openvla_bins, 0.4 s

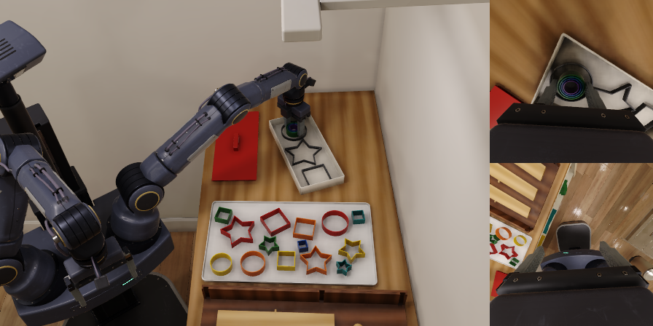R -298 267 1203, 7 67 74, -84 44 -31, 110. L 167 -122 1887, 8 67 74, 65 53 -55, 53. Base. Camera 1358, -8 -67 -74

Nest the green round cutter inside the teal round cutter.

128 128 128 128 128 128 255 128 128 128 128 128 128 157 128 128 128
